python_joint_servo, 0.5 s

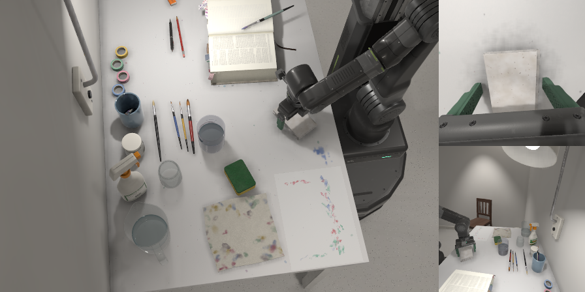R joints 75 6 114 0 61 -107, 68 -286 24, -1 2 -100, -54 84 2, 100. Torso joints 209. Camera 758 -598 1470, -39 4 -92, 13 99 -1
arm.servo_j([1.309, 0.108, 1.993, -0.004, 1.060, -1.873])
arm.gripper.move(0.100)
torso.move(0.209)

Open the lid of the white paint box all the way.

arm.servo_j([1.303, 0.129, 1.979, -0.006, 1.052, -1.865])
